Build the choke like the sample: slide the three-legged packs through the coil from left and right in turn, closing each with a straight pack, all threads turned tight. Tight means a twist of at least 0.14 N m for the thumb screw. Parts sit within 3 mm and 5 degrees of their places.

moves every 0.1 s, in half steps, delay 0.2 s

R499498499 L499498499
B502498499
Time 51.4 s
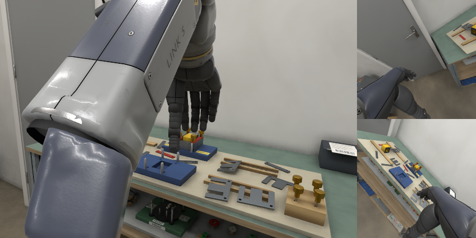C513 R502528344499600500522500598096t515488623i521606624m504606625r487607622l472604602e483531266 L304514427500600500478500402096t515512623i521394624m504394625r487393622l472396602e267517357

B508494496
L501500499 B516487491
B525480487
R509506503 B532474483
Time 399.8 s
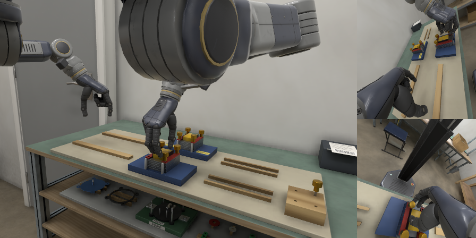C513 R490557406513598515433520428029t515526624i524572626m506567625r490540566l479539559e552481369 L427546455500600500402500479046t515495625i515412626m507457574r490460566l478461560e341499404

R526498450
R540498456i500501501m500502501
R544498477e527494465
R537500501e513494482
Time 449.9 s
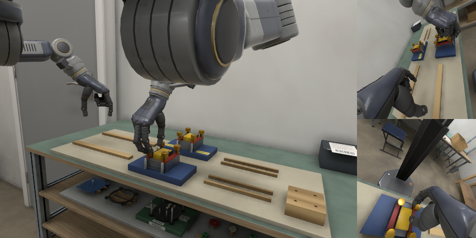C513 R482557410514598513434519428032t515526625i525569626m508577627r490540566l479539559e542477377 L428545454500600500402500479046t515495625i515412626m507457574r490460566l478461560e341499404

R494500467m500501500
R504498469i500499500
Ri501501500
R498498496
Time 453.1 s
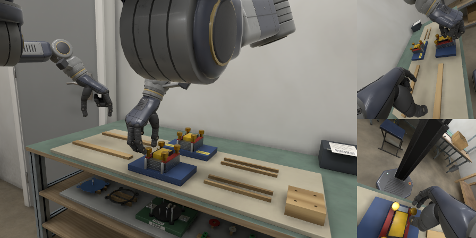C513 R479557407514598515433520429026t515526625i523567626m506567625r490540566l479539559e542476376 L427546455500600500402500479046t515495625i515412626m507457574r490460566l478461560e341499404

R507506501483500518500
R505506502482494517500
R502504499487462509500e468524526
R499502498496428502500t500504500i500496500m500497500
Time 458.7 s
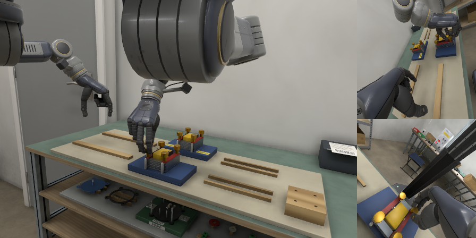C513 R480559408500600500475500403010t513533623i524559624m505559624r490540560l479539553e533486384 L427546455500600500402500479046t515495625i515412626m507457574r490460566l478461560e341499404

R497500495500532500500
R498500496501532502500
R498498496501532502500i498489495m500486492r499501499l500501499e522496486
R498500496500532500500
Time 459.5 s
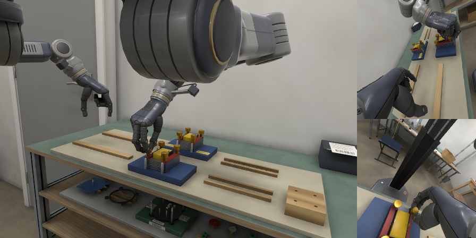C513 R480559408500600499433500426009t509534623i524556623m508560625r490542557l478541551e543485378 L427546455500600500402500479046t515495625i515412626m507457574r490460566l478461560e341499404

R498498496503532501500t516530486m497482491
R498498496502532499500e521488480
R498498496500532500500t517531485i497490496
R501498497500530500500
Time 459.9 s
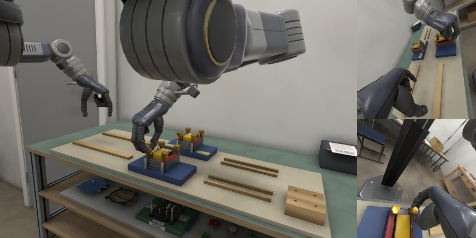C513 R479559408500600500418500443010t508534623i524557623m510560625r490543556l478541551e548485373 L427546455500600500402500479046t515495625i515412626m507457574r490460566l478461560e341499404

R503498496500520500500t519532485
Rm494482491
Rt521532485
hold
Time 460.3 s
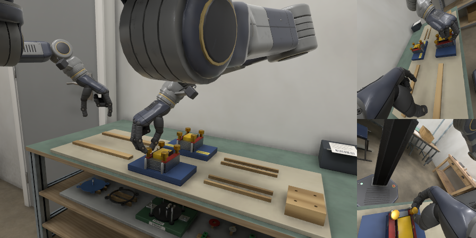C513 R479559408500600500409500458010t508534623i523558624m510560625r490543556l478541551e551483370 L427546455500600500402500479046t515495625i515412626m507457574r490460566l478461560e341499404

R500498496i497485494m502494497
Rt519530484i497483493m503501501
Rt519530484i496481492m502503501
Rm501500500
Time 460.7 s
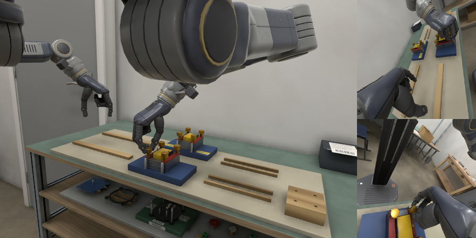C513 R479559409500600500409500459004t511536623i525561625m504550621r490543556l478541551e551483370 L427546455500600500402500479046t515495625i515412626m507457574r490460566l478461560e341499404

hold
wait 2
R500500487500498500500t510517493i497488496
R501500486t501502500i500499500
Rt500499500i500501500m500502500
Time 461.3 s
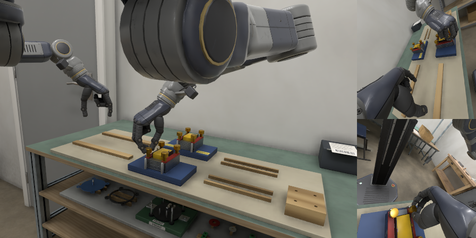C513 R479559409500600500409500459005t513537623i524562625m505550621r490543556l478541551e551483370 L427546455500600500402500479046t515495625i515412626m507457574r490460566l478461560e341499404

R502500487497494499500t501498500i500503500m500504501
R502500487499460498500t502498500i500504500m500505501
R502500487500424500500t502494500i500506500m500510502r500499502l500499501e448514548
R503500489497408499500t503494500i500504500m501515504r500500504l500499503e429510558
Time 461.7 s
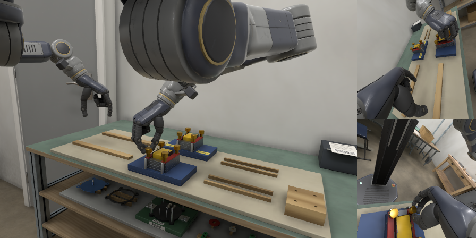C513 R479559409500600500410500457009t511533623i524564625m505551620r490543556l478541551e551484370 L427546455500600500402500479046t515495625i515412626m507457574r490460566l478461560e341499404

R503498489499404498500t502499500i500496500m501514505r500499504e426506553
R503498494500404500500i500494500m501507503r500500502e425504546
R501498497500412500500t501503501i500498500m501500502r500498506l501499506
R500500500500446500500t500499501i500495500m500497501
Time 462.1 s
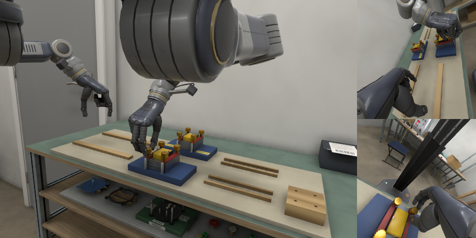C513 R479559407500600500453500412023t514528623i524568625m506564624r490542560l478540554e538486381 L427546455500600500402500479046t515495625i515412626m507457574r490460566l478461560e341499404

Rm500495500
Rt500499500m500494499
Ri499495500m500494500r500500501
Ri499495500m500497500
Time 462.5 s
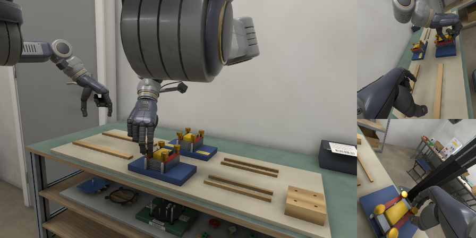C513 R479559408500600500493500400018t515528624i524561625m506562626r490540565l479539559e530486385 L427546455500600500402500479046t515495625i515412626m507457574r490460566l478461560e341499404

R499498498500504500500t500501500i500498500m500499500
R500500500500516500500t501510498i499496498m500495497r500500499l500500499e504494498
R502500499500526500500t502523493i498490496m499489495r500500497l500500497
R502498499502530499500t503529488i497485493m499486492
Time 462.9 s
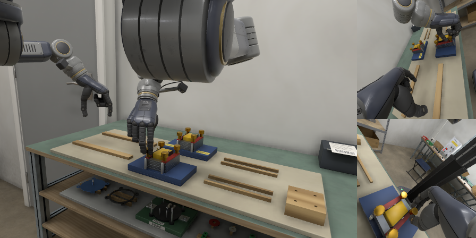C513 R479559407500600500492500400016t515528624i524558626m506559626r490540566l479539560e530486385 L427546455500600500402500479046t515495625i515412626m507457574r490460566l478461560e341499404

R501498497500530500500t504529488i497484493m499485492r500500497l501500497
R501498497500530500500t505530487i496483493m499482491r500500497
R501498497500532500500t506531487r500500497l501501498
R499498498501532502500t508531487r500500497l500500498e524496485
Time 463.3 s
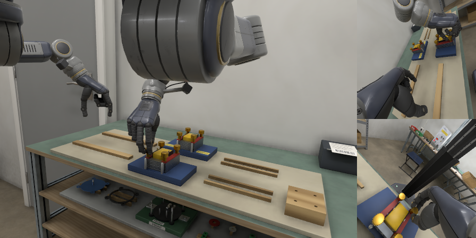C513 R479559408500600500471500404010t513532624i525557625m506558625r490540563l479539557e534486383 L427546455500600500402500479046t515495625i515412626m507457574r490460566l478461560e341499404

R499498498503530501500r500500497l500500498
R497498499502530499500t511531486m498481490l500500498
R498498501500532500500
R497498499501532502500t513531486r500501498l500501498
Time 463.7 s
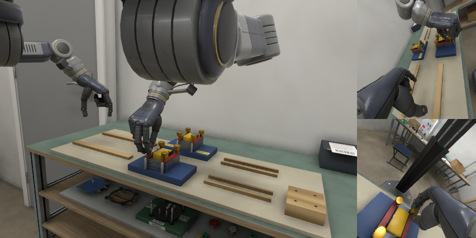C513 R480559407500600500450500414010t509532624i523555625m507559626r490540559l479540554e539486380 L427546455500600500402500479046t515495625i515412626m507457574r490460566l478461560e341499404

R499498498501532502500t514530486m504487493e521492484
R496498497500532500500
R496498497500530500500t514530487r499502499l500501499
R500498496501530502500t515530487i496482492
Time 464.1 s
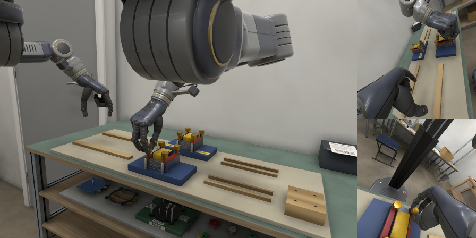C513 R480559408500600499431500428007t509534623i524556625m501555624r491540557l479541552e544485376 L427546455500600500402500479046t515495625i515412626m507457574r490460566l478461560e341499404

R503498496503532501500
R503498496502532499500
R502498495500528500500e517490482
R503498496500518500500t517530486r500501500
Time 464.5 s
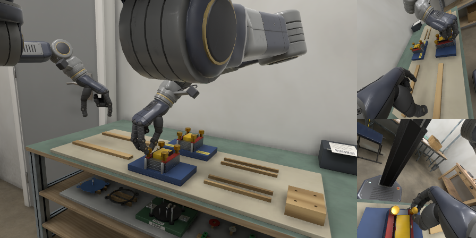C513 R479559408500600500416500446007t509534623i526556625m505556625r490542556l478542551e549485372 L427546455500600500402500479046t515495625i515412626m507457574r490460566l478461560e341499404

hold
Rt520530486i494483491m500485492
hold
R502498495
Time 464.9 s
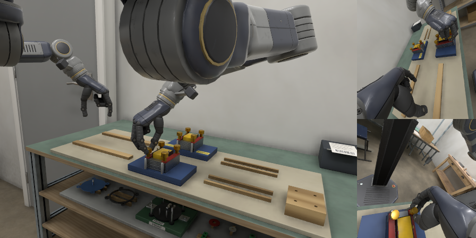C513 R479559408500600499409500458006t507535623i526555625m505556625r490543556l478542551e551484370 L427546455500600500402500479046t515495625i515412626m507457574r490460566l478461560e341499404

Rt520530486i493481491m501487493e507530496
Re515560490
Rt521530485e513578486
Ri501480491e507578487
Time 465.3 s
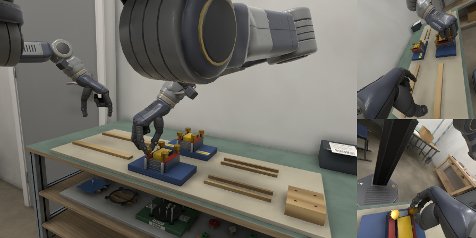C513 R479559408500600500409500458006t508535623i525557625m505554624r490543556l478542551e552486369 L427546455500600500402500479046t515495625i515412626m507457574r490460566l478461560e341499404

Re501578486
Re493580488
R506498490e487578489
Re480578488
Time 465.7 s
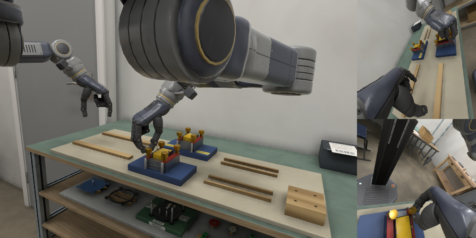C513 R478559409499600500409499458007t511534623i518559626m507553624r490543556l478542551e554503367 L427546455500600500402500479046t515495625i515412626m507457574r490460566l478461560e341499404

Rt513523491i501484493m499492495e477568490
Rt504507499i501496499m499498499
Rt500499500i499501500m500501500
Rt501498500i499502500m500502500
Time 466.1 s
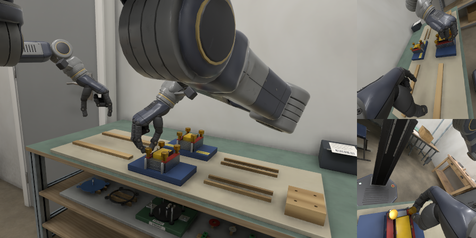C513 R478559408499600500409499458007t511534623i519559626m507553624r490543556l478542551e550519365 L427546455500600500402500479046t515495625i515412626m507457574r490460566l478461560e341499404

R507498492t502497500i499503500m501503500
R505496493t502496500i499504500m501505500
R503492494t503493500i501507499m501512500r500500503l500499501
R502486495t503496501i503504500m500512500r500499504l500498505
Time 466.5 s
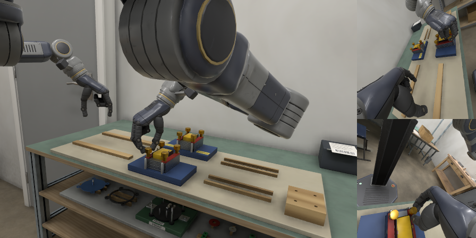C513 R479559408500600500409500459014t511531623i519562626m507557625r490543556l478542551e549520364 L427546455500600500402500479046t515495625i515412626m507457574r490460566l478461560e341499404

R501482497i503502500r500498507l500499504
R501476497m499502501l501499506
R502474499502506499500t501501500i502499499m499498500r500500503
R505480504502524499500r500500502l501499503
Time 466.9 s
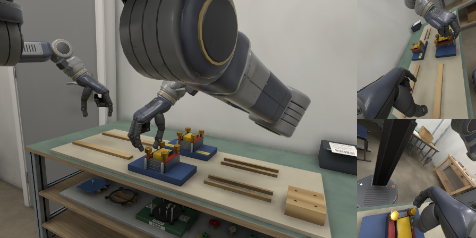C513 R479556407500600499409500458029t514525624i521568626m507570625r490542561l478540554e550519365 L427546455500600500402500479046t515495625i515412626m507457574r490460566l478461560e341499404

R507484510500546500500r500500502l500500502e515520472
R509486513500566500500i501500500m500499500
R511486517500578500500r500499501l500500501
R512488519501584502500
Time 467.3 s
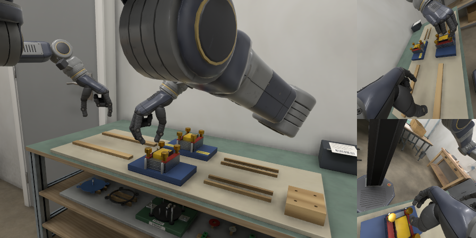C513 R480552409500600500403500476026t515526624i523567625m506568625r490541565l479539559e552520362 L427546455500600500402500479046t515495625i515412626m507457574r490460566l478461560e341499404

R512490519501586502500e524504460
R512494519500584500500
R512498519500584500500
R512500519500586500500
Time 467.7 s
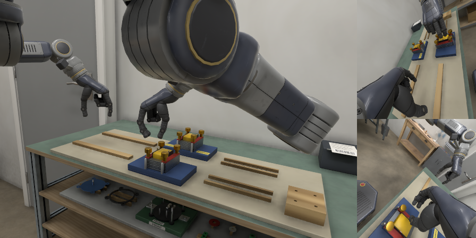C513 R483549414500600499408500538026t515526624i524567625m506567625r490540566l478539560e557523353 L427546455500600500402500479046t515495625i515412626m507457574r490460566l478461560e341499404

R512504519500586500500
R510506519503584501500
R512508519503582501500
R510510515500570500500e473504535
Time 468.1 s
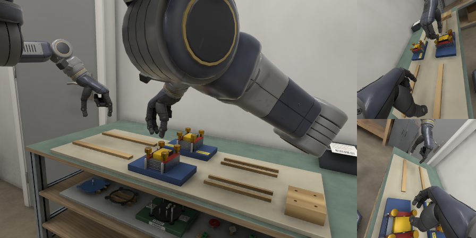C513 R485550418500600499450501586026t515526624i524567625m506567625r490540566l478539560e557524351 L427546455500600500402500479046t515495625i515412626m507457574r490460566l478461560e341499404

R507510512500556500500e475500534
R506506508502538499500
R504504503500522500500
R502502499500510500500
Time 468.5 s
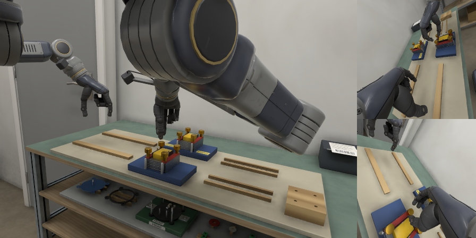C513 R487552422499600500501500600026t515526624i524567625m506567625r490540566l478539560e552525357 L427546455500600500402500479046t515495625i515412626m507457574r490460566l478461560e341499404

hold
hold
R501500497
R501512497t501502500m500499500
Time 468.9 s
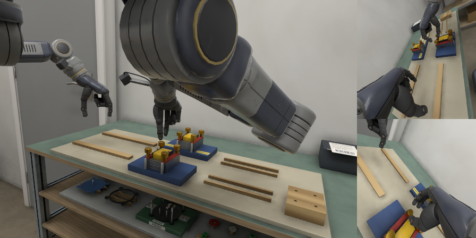C513 R488553423500600500511500599026t515526624i524567625m506567625r490540566l478539560e550526359 L427546455500600500402500479046t515495625i515412626m507457574r490460566l478461560e341499404

R501524497497500499500t501507498i499498499m500497499r500500498l500500498
R500528496t500502500i499500500m500499500r500501500l501500500
R501526497t500506499i500497500m500497500r500500499l501500499
R501516497t500500501i501498501m500498501r500500501l500500501
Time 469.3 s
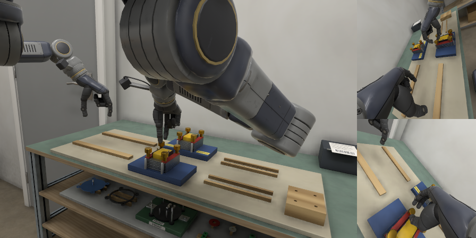C513 R488556423500600499511501599021t516530623i523566624m506565624r490540565l478539559e550527358 L427546455500600500402500479046t515495625i515412626m507457574r490460566l478461560e341499404

Rt500499501i500497501m500496501
Rt500496500i500496500m500496500
Rt500497500i500494500m500495500
Ri500494500m500494500
